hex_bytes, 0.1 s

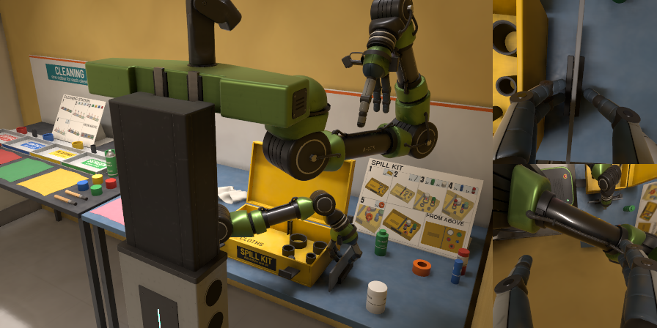R 293 276 993, 0 100 0, 54 0 84, 126, tips 0 -75 146, 12 74 147, -12 74 147. L 323 850 1245, 13 97 22, 84 1 -54, 26, tips 0 22 146, 12 -21 147, -12 -21 147. Base. Camera 1736, 0 38 93, 100 1 0

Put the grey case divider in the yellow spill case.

800800800800800800000800800800800800800800800800800800800800800800E0A8007D88008008297FF8008297FF800800800
